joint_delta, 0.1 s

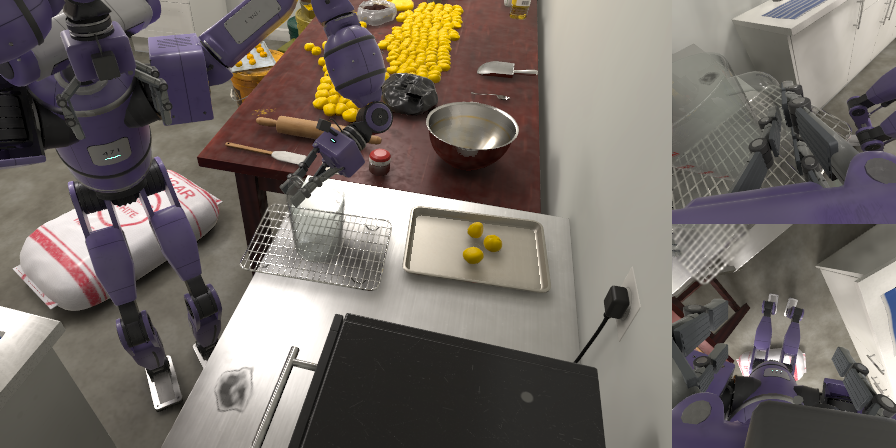R joints 152 55 -64 115 -46 100 -78, 337 28 335, 0 0 -100, 0 -100 0, 128. L joints 39 131 -60 114 -160 -68 37, 386 325 98, 16 -89 -42, -99 -15 -4, 9. Torso joints 383. Camera 1201 -24 805, -65 36 -67, 49 87 -1

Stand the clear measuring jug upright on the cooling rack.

L500505499506502508501524
